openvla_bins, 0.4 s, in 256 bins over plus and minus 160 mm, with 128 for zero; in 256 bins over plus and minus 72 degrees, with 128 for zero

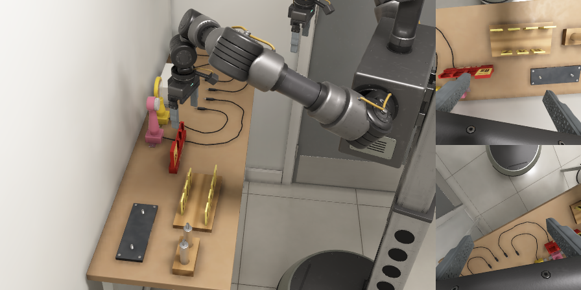R 265 -339 1697, -1 77 64, -41 58 -70, 110. L -97 -94 1545, -2 77 64, -41 58 -70, 110. Base. Camera 1239, 2 -77 -64

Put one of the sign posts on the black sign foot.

128 128 128 128 128 128 255 128 128 128 128 128 128 255 190 131 137
